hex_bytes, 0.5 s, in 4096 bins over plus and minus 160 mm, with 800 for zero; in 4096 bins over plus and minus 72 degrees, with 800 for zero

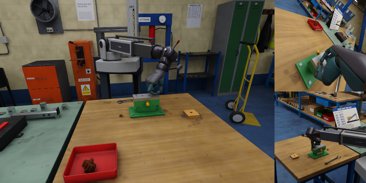R 88 302 728, 1 100 -1, -83 1 -56, 0, tips 18 33 104, 19 61 104, 7 32 69, -8 29 64, -17 31 57. Base. Camera 394, -1 36 93, 100 2 0

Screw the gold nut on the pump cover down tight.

8007EC7F67F47F9C2EFFF800800800800800800800800800800800800800800800800800800
